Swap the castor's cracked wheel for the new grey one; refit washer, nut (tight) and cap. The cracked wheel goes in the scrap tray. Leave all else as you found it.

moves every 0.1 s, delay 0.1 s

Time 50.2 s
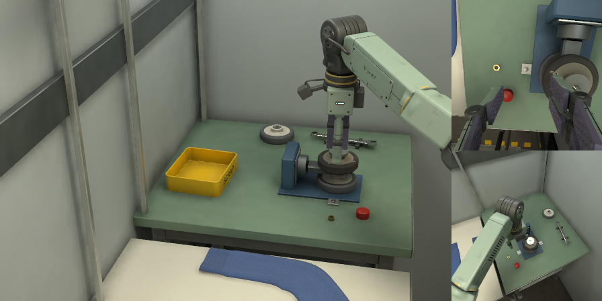C527 R555656565500600500522500597056e595620488

R509500538500514500500
R506500526500509500500
R503500514500505500500
R501501506
hold
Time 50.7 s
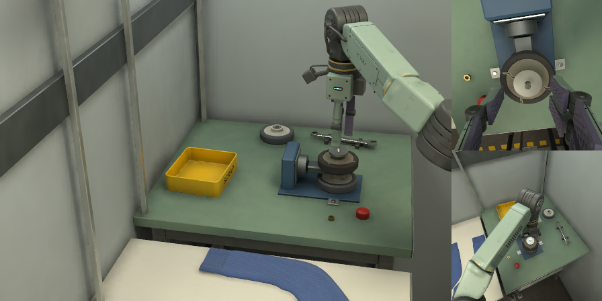C527 R558656578500600500537500593056e590619497

hold
hold
R500509500
R500517500
R500519500
R500513500
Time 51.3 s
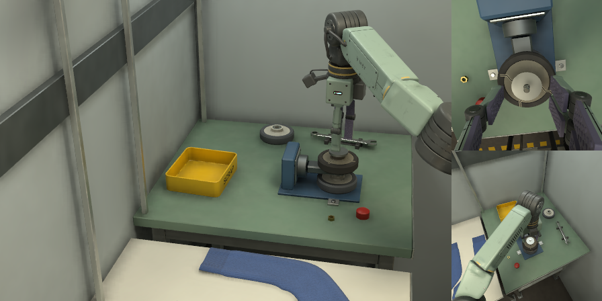C527 R558661578500600500537500593056e589622496

R500507500
hold
hold
R500500500501500500460
R500500500501500500460
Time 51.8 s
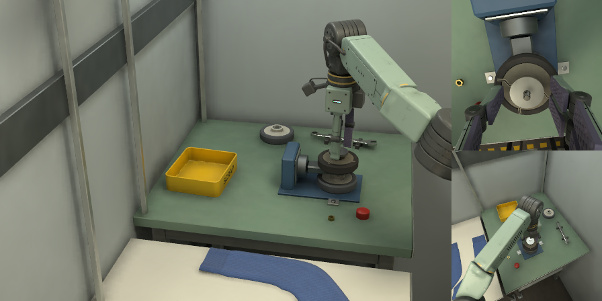C527 R558664578500600500537500593056e589623495

R500500500500500500460
R500500500500500500460
R500500500500500500460
R500500500500500500490
R501500500500501500490
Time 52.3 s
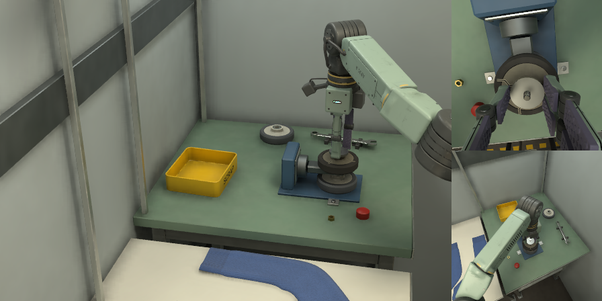C527 R557664578500600501537499593040e589623495

R501500500500500500490
hold
hold
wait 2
R500491500
R499482499
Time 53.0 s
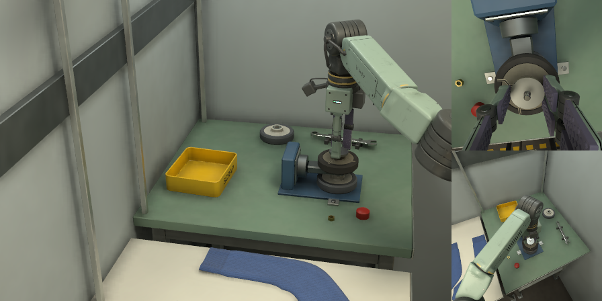C527 R557663578500600501537499593039e589622495

R492478491
R482482481
R472490470
R466497464
R464504461e507500487
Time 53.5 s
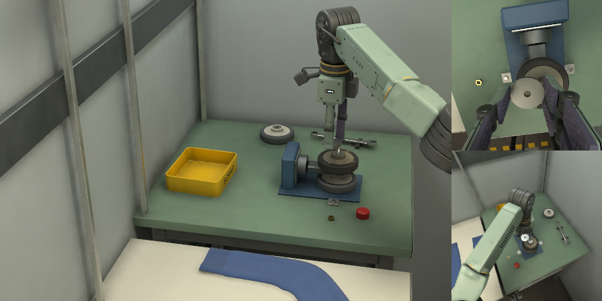C527 R549655569500600501537499593039e592621492

R465510463e508497488
R471523469e505505488
R479538478
R488549488
R496549496
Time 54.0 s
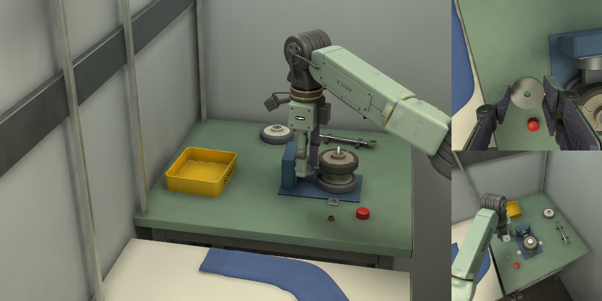C527 R535667553501600501537499593039e593626487

R500541500
R501533501
R500523500
R500515500
R500507500
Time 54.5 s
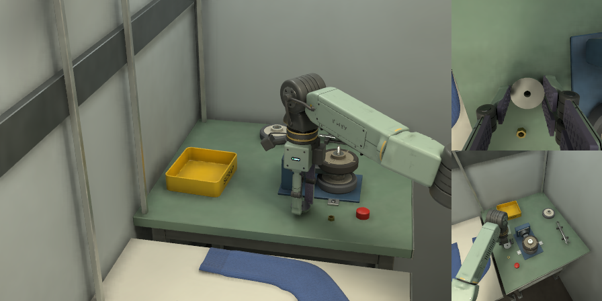C527 R534685553500600501537499593039e593633484

hold
hold
R500501500500500500515
hold
hold
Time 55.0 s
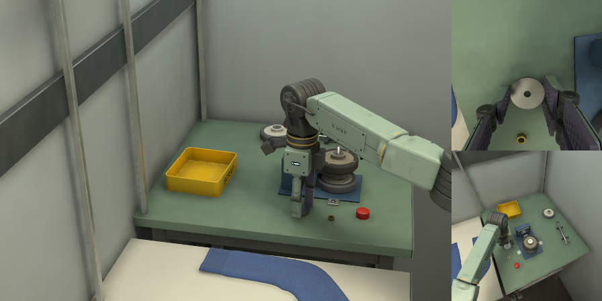C527 R534686553500600501537499593043e593634484

hold
hold
hold
R500494500500501501500
R500485500501501502500
R500472501503500506540
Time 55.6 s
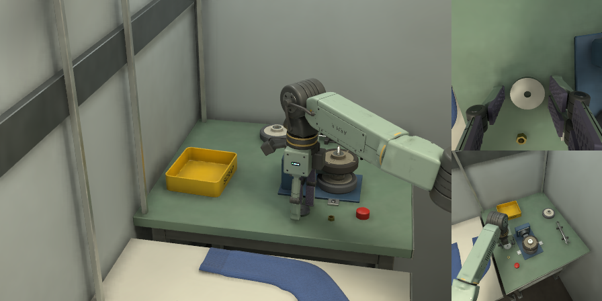C527 R534685553499600501538500593054e593632484

R499460501504500511540
R500453502506500515540
R504452504507500517540
R510460509507500517537
R517467516508500518500
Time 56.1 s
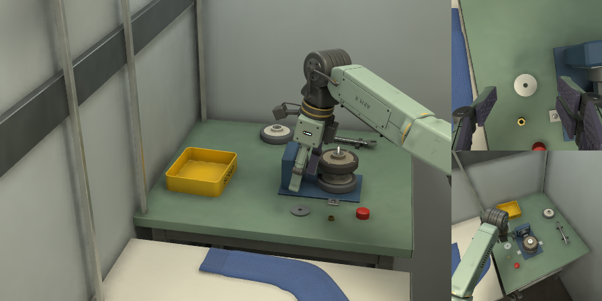C527 R535663554476597510538500593081e602624476

R524479523508500517500e516499484
R532488529508500517500e513501487
R538494534507500517500e509500491
R540498536507500518500
R535506531507500517500
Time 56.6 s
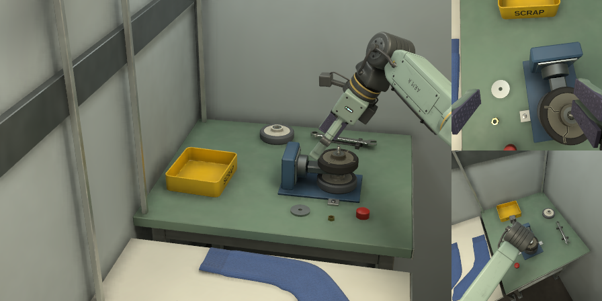C527 R550655568447582521537500593105e608622470

R525518523507500516500
R514527515506501513500
R502530509504501507500
R496527504
R496520501
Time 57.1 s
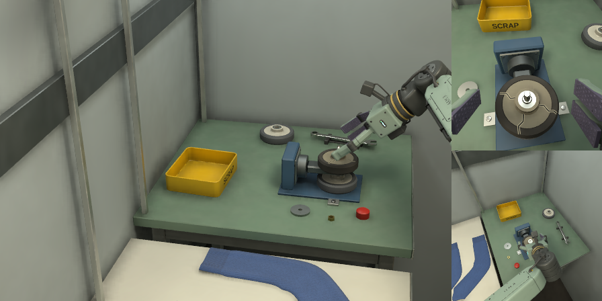C527 R559666577431567528538500593105e606628470

R499511500
hold
hold
R500500500
R500500500500500500460
R500500500500500500460
